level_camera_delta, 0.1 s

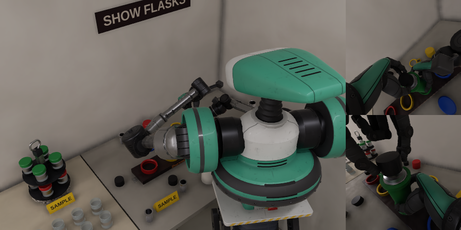R 55 1021 1224, -39 70 -61, -84 1 54, 52, tips 15 12 125, 24 78 125, 6 80 125, -10 43 56, -22 42 51. L 53 899 1223, 0 100 0, 45 0 -89, 38, tips 15 -18 125, 24 -72 126, 6 -70 126, -10 -40 66, -21 -39 59. Base. Camera 1116, -2 60 80, 100 3 0

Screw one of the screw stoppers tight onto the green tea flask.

R500500500500500500485t502536491i498483497m500483496r500499500l500500500 L501500500500510500483t501482496i499509498m500505497r500500497l500500498 B500500500
